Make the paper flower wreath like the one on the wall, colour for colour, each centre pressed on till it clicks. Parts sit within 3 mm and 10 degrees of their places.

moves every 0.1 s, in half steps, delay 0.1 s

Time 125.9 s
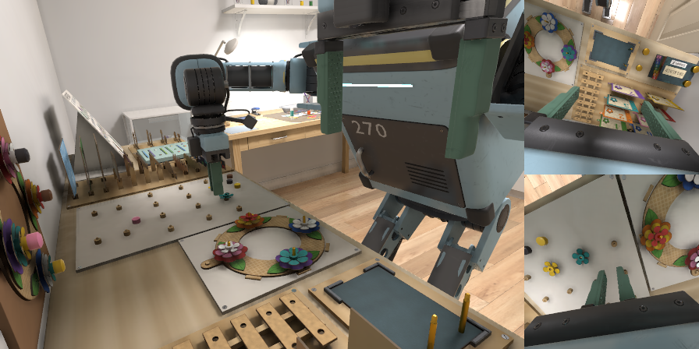C519 R467562408500600500537500407019e454504480 L522517311500600501555501416110e595478295

R478500594502486501500
R479500592501486498500
R483508581501490498500
R486516565500494500500
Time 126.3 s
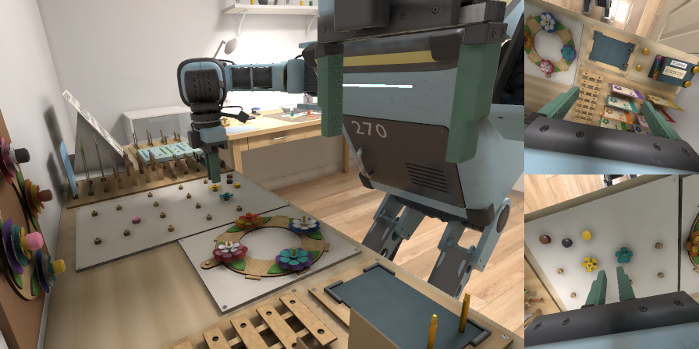C519 R463563428500600499546499411019e458506502 L522517311500600501555501416110e595479294

R490518543502496501500
R494514525
R498508512
hold
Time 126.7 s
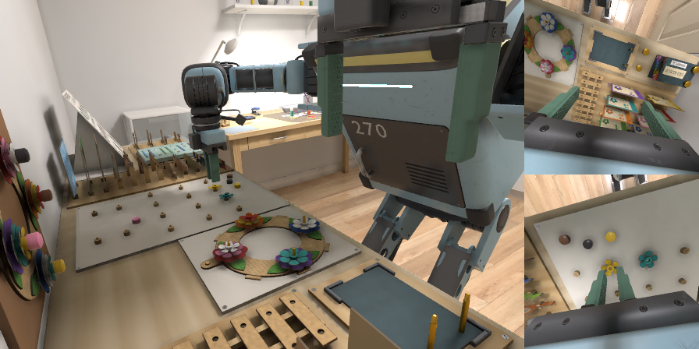C519 R461566437500600500549500413019e462508512 L522517311500600501555501416110e595479294

hold
hold
R500508500
R500516500
R499520502
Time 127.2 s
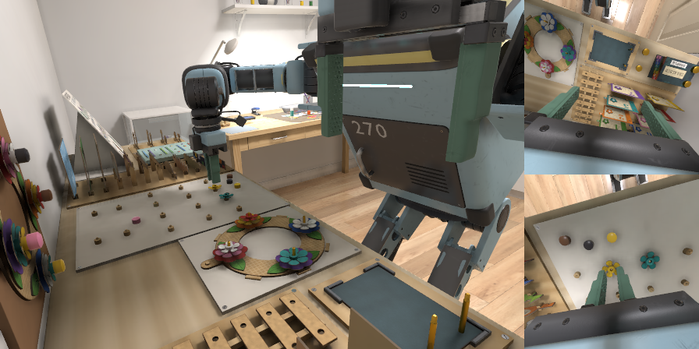C519 R462568437500600500548500413019e463508513 L522517311500600501555501416110e595479294

R500518500
R500514500
R500508500
R500504500
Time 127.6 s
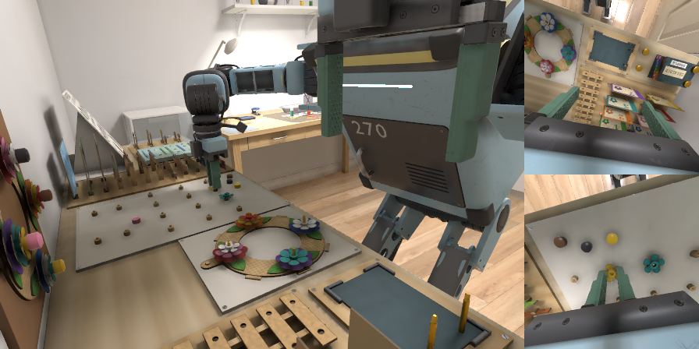C519 R462571437500600500548500413019e462510513 L522517311500600501555500416110e595479294

R500502500500500500497
hold
R500502500500500500497
hold
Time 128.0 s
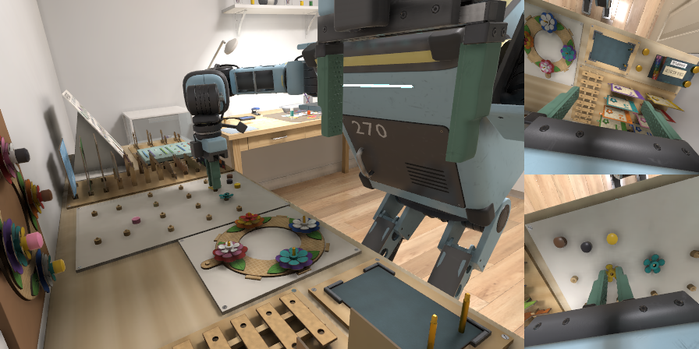C519 R462571437500600500548500412013e462510513 L522517311500600501555501416110e595479294

R500502500500500500497
hold
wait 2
R500474500
R501450496
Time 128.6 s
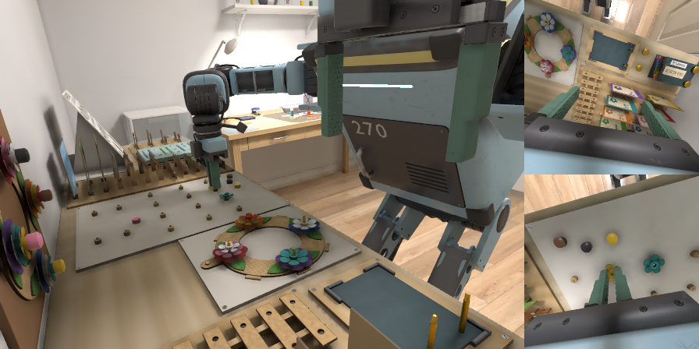C519 R462571437500600501548500412013e462510513 L522517311500600501555501416110e595479294

R507454483
R517474466500502500500
R530488440500504500500
R541494419500504500500e470488411
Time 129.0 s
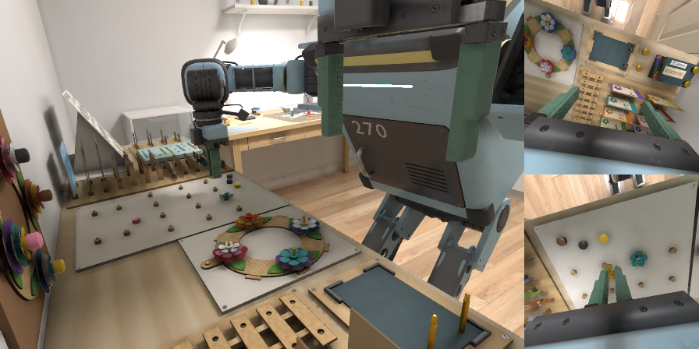C519 R464562432500600500547500412013e461507509 L522517311500600501555500416110e595479294

R548498410500506500500e472490397
R548498408500506500500e478494398
R548500408500506500500e485496396
R546500408500506500500e492498394
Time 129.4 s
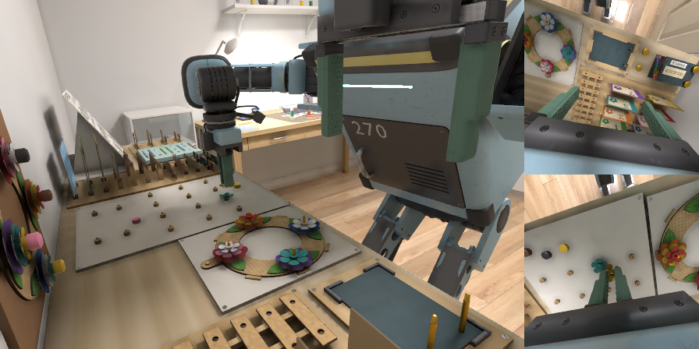C519 R474562412500600500544500410013e455506489 L522517311500600501555500416110e595479295

R546502408498506499500e500500395
R546500410498506499500e506498401
R548498410500506500500e516494396
R548500410500506500500
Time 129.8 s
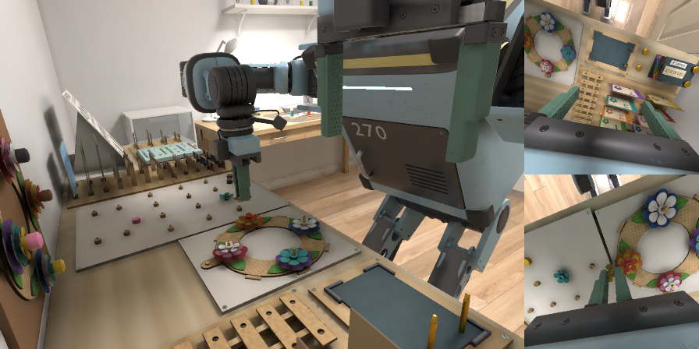C519 R484562392500600500540500408013e455505466 L522517311500600501555500416110e595479295

R546502408498506499500
R546504410498506499500
R546498408497506501500
R548500410499506502500
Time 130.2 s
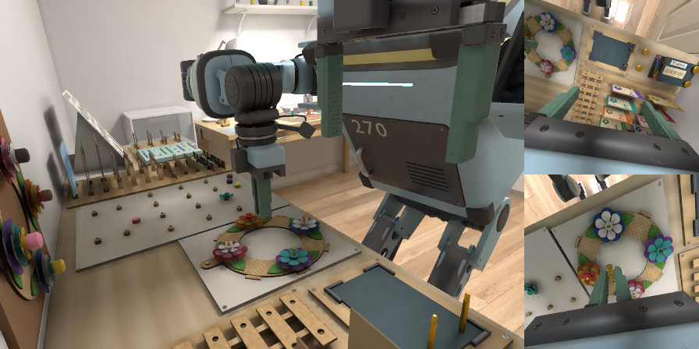C519 R493562373500600500535500406013e461505444 L522517311500600501555500416110e595478294

R543502417500504500500
R536506427498504499500
R525508449
R516508469
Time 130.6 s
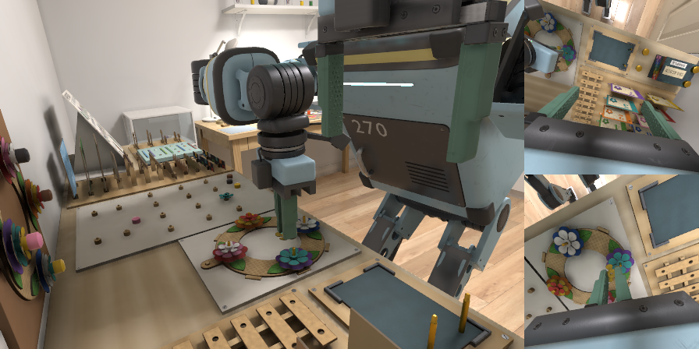C519 R502563356500600500532500405013e471506427 L522517311500600501555500416110e595478294

R506504487
hold
hold
R500502500
R500506500
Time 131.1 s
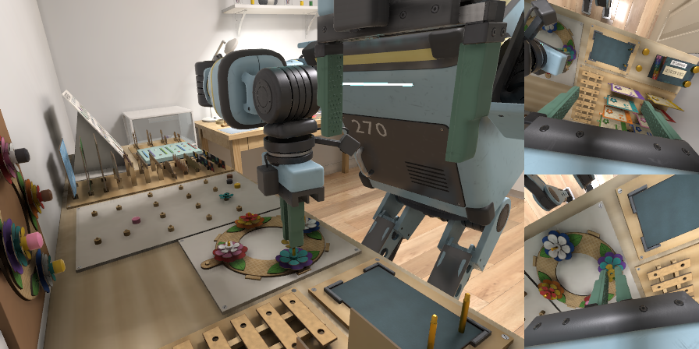C519 R503564353500600500532500405013e473507423 L522517311500600501555500416110e595478294

R500512500
R500516500
R500518500
R500520500
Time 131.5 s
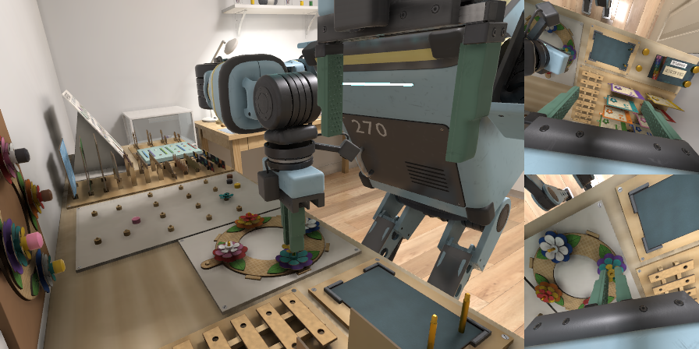C519 R503566353500600500532500405013e474508423 L522517311500600501555500416110e595478294

R500514500
hold
R500500500
hold
R500500500500500500507
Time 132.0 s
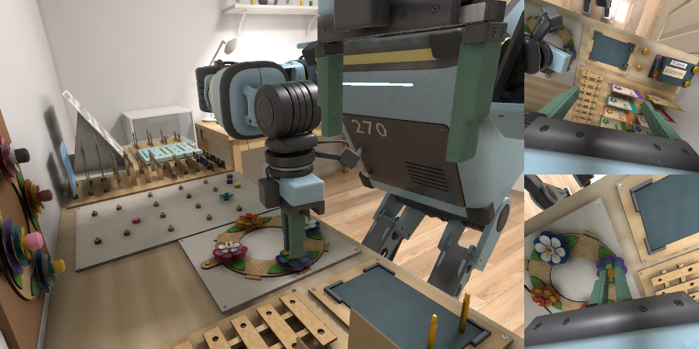C519 R503568353500600500532500405012e474509423 L522517311500600501555501416110e595478294

hold
hold
hold
R500496500
R500478500
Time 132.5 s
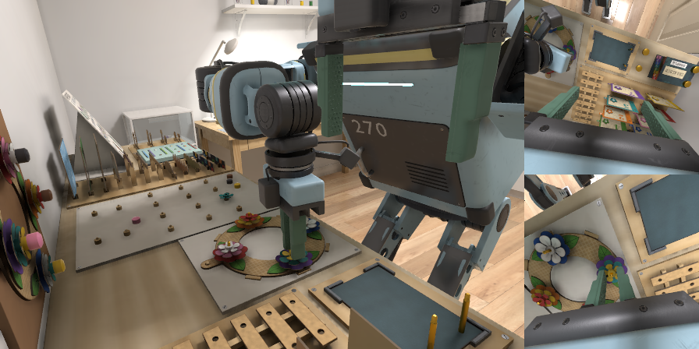C519 R503568353500600500532500405019e474509423 L522517311500600501555501416110e595478294

R497462503
R490470520500498500500
R478488541500496500500
R465500569500494500500e458488560
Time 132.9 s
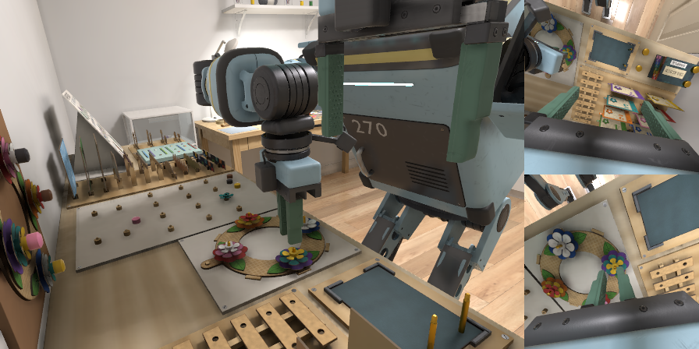C519 R502563356500600500533500406019e472507425 L522517311500600501555501416110e595478294

R455500588500492500500e449490580
R450500597502492501500
R450500597502492501500
R450500597501492498500
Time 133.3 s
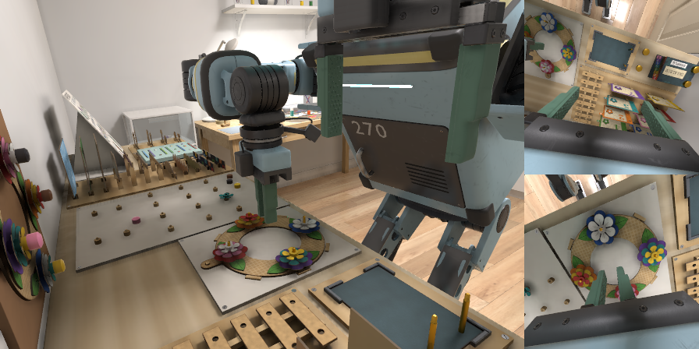C519 R493563375499600500538500408019e462505441 L522517311500600501555501416110e595479294

R452500598501492498500
R452500598502492501500
R451500596502492501500e485496606
R451500596502492501500e492496611
